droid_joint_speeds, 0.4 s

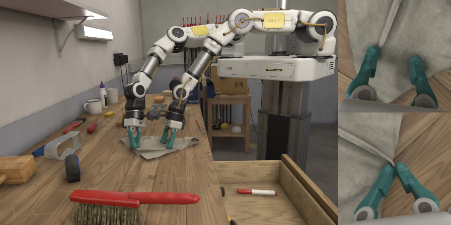R joints 26 87 38 57 -33 33 -111, 623 -182 911, 27 26 -93, 88 33 35, 1. L joints -42 78 -8 66 -2 18 25, 511 -139 898, 33 -11 -94, -31 -95 0, 45. Torso joints 835. Camera 1056 519 1238, -63 -73 -25, -75 66 -5

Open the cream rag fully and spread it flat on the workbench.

[0.02, -0.15, -0.04, 0.15, 0.00, 0.03, 0.09, 0.69, 0.00, -0.02, 0.00, 0.02, 0.00, 0.01, 0.00, 0.38, 0.000]
